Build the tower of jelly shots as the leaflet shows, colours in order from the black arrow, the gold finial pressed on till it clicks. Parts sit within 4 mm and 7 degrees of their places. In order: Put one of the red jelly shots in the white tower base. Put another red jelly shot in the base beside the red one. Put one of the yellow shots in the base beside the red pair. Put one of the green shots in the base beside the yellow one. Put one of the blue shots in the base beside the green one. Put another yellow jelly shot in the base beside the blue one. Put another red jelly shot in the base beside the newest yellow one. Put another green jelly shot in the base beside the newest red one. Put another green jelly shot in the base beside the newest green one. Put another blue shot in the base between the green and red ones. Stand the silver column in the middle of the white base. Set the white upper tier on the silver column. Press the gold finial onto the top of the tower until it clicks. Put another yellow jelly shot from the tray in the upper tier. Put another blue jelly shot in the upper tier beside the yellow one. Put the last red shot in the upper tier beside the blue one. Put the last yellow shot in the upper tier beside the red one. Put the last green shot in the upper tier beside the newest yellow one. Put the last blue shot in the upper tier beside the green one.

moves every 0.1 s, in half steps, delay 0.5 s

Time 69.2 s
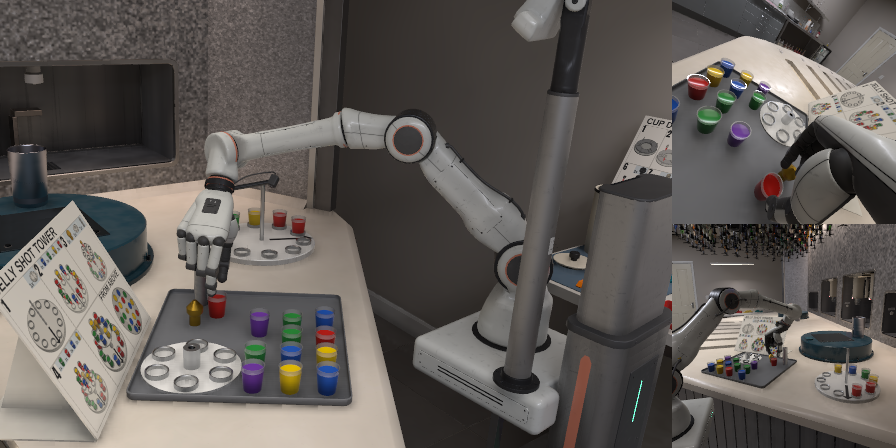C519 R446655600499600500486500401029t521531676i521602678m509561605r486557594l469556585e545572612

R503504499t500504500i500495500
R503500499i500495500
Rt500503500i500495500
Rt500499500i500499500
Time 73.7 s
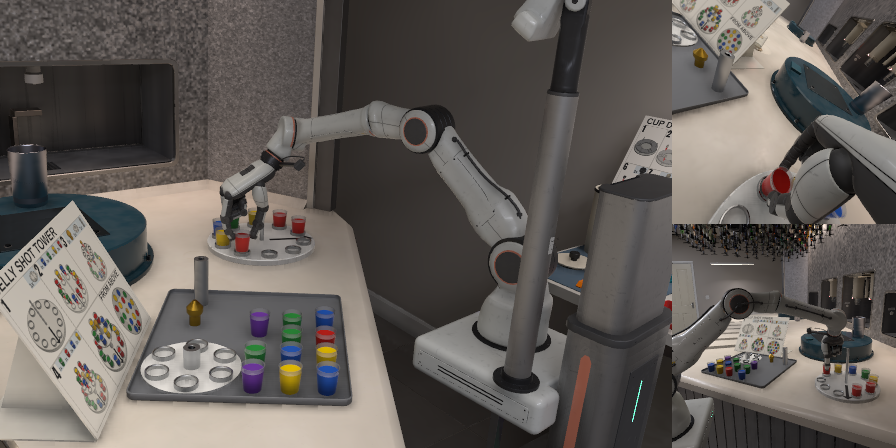C519 R448658685500600500407500462020t521538676i521594678m509564589r485561580l469560572e557573640

R502494501t500498500i500502500
R503488499t500495500i500505500m500499502r500499502l500499502
R506474490m500499508r500500505l500500504
R512464477500496500500m500497511r500497508l500498505
R522468450500492500500m499498510r500499504l501497508
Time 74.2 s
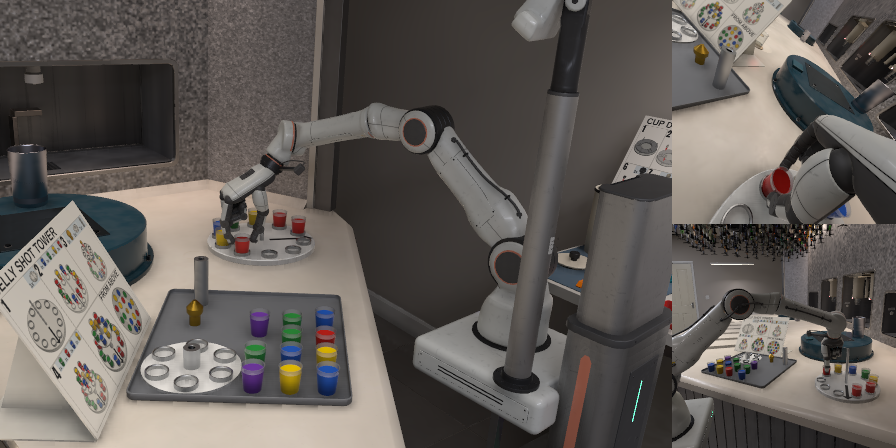C519 R448660685499600500407500462023t521536676i521596678m509564589r485561580l469560572e556573640

R530480427500490500500m499500503r501496506
R536488409500488500500m500500503r501497505l501498504
R540492404500486500500m500500503l501500502
R541496403500486500500m500500503r500500503l501500502
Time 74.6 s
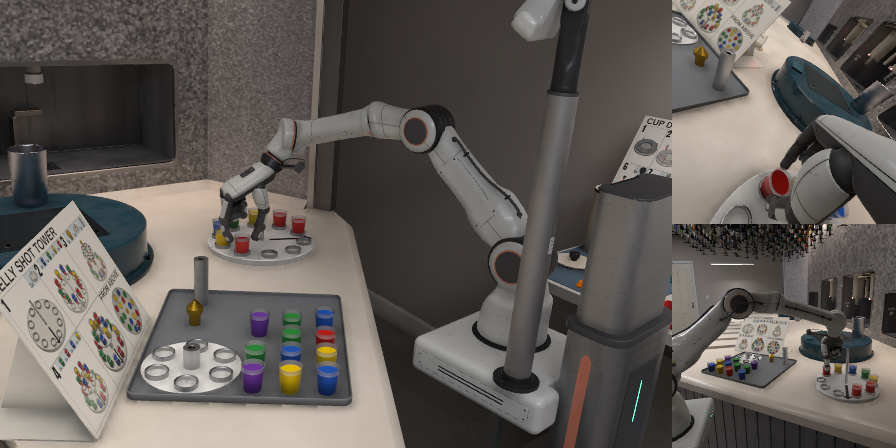C519 R449656684499600500408499462029t521531676i521601678m509563595r485561583l468559575e558571638

R541496403499484497500m500501503
R540496400498482496500r499501502
R541496403498484499500
R541498403498484499500
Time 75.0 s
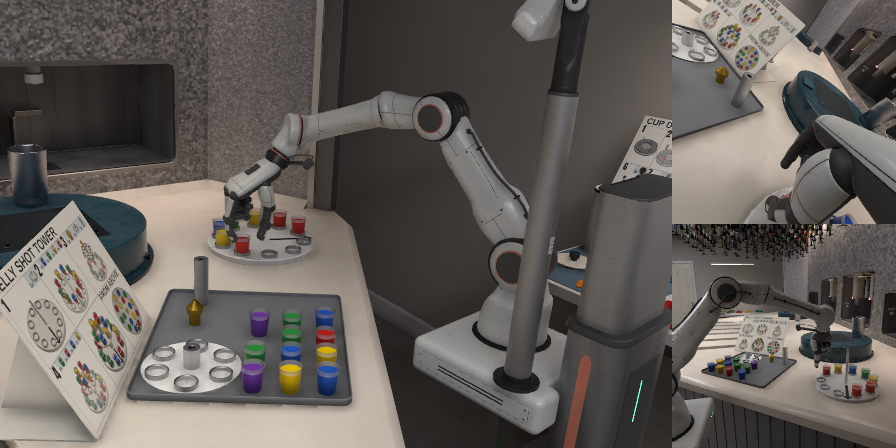C519 R455653667499600501411499455029t521531676i521602678m509561602r486556591l469555583e566560628

R541496403497482498500
R538496403497482498500
R539496402498482499500
R541498403498484499500
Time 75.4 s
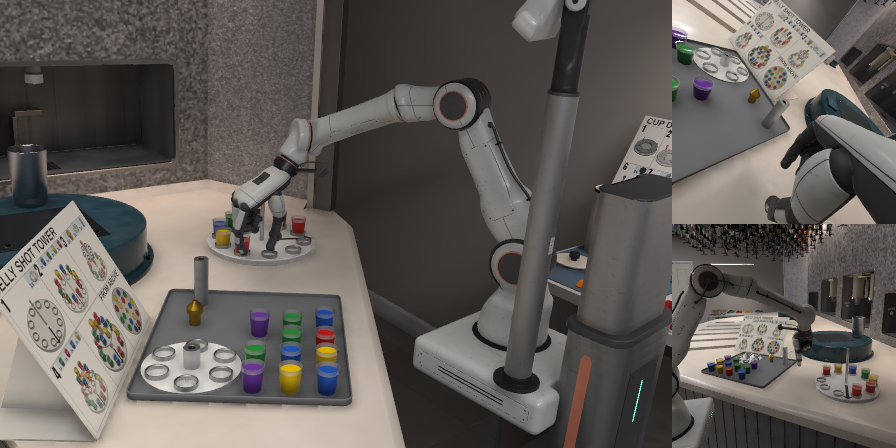C519 R464652645499600501417500444030t521531676i521602678m509561605r486556594l470556584e574552618

R542496401498486499500
R541496403498486499500
R540498404498486499500
R539498406497488498500
